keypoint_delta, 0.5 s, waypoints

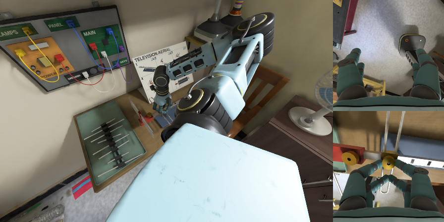R -18 510 406, 0 100 0, 72 0 69, 19, tips 18 -17 130, 19 18 131, -19 5 127, -19 -5 127. L -409 304 -374, 0 100 0, 41 0 91, 112, tips 19 66 131, 19 -66 131, -19 -66 131, -19 66 131. Base. Head -66 52. Camera 1416, 0 79 62, 100 0 0

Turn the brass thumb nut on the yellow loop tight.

R498499498506501515491501486t500529484i500455468m500469476r500531476 L501500500499500500499500500 B500500500
